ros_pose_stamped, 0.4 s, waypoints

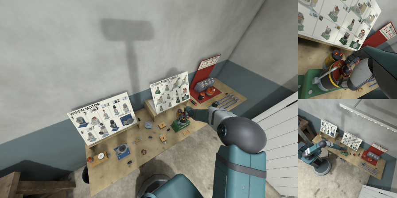R 470 485 211, 4 1 -100, 64 77 3, 51, tips 16 19 124, 25 82 124, 7 88 126. Base. Head 62 50. Camera -25 240 961, 30 57 -76, 88 -47 0
pose: {position: {x: 0.4703, y: 0.4846, z: 0.2107}, orientation: {x: 0.340, y: 0.940, z: 0.010, w: 0.017}}
gripper: {position: 0.0513}
thumb: {thumb_x: 0.0161, thumb_y: 0.0188, thumb_z: 0.1239}
index: {index_x: 0.0246, index_y: 0.0818, index_z: 0.1238}
middle: {middle_x: 0.0070, middle_y: 0.0884, middle_z: 0.1258}
base: {forward: 0.0000, left: 0.0000, turn_left: 0.000}
head: {pan: 1.081, tilt: 0.871}

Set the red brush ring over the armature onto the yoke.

pose: {position: {x: 0.4690, y: 0.4841, z: 0.2094}, orientation: {x: 0.340, y: 0.940, z: 0.007, w: 0.015}}
gripper: {position: 0.0506}
thumb: {thumb_x: 0.0161, thumb_y: 0.0178, thumb_z: 0.1244}
index: {index_x: 0.0246, index_y: 0.0827, index_z: 0.1238}
middle: {middle_x: 0.0071, middle_y: 0.0890, middle_z: 0.1258}
